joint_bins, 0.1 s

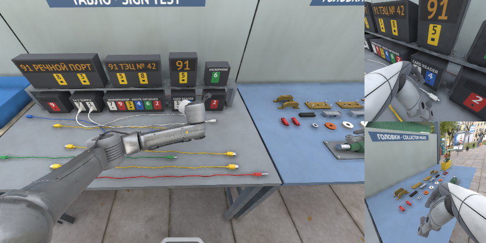R joints -1 33 37 139 29 -99 72, 447 -561 1045, 58 27 -77, 42 -91 0, 14, tips 16 29 123, 18 73 123, 7 47 80, -11 44 71. L joints 55 13 -67 82 3 -84 141, 744 -62 894, 49 -41 -77, -64 -77 0, 33, tips 14 -17 125, 17 -86 128, 7 -47 81, -10 -44 71. Torso joints 735. Base. Head 0 46. Camera 136 -3 1434, 69 0 -72, 0 -100 0

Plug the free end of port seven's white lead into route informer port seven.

128 128 128 128 128 128 128 36 128 128 128 128 128 128 128 128 128 128 128 128 128 126 127 121 127 134 129 52 128 127 128 128 131 128 128 128 128 128 128 128 128 128 128 128 128 128
